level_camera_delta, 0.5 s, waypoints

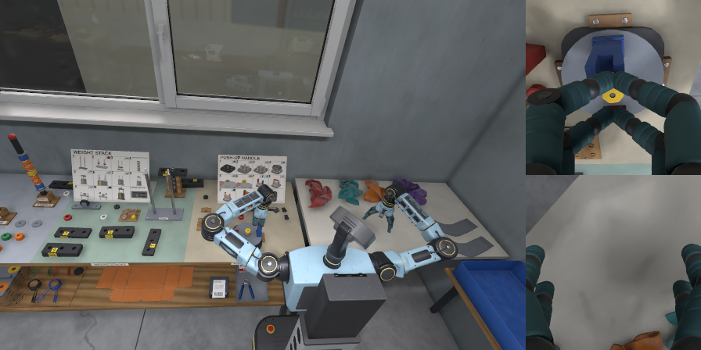R 709 1029 938, 0 100 0, -81 0 59, 112, tips 19 -66 131, 19 66 131, -19 66 131, -19 -66 131. L 84 1106 939, -9 100 1, 2 1 -100, 0, tips 19 6 127, 19 -5 128, -19 -5 128, -19 5 128. Base. Camera 1236, 7 64 77, 99 -10 0

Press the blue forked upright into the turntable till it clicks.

R499500501500500500500t500500500i500500500m500500500r500500500 L499486502500500502508t500507504i500493504m500493503r500507503 B500500500
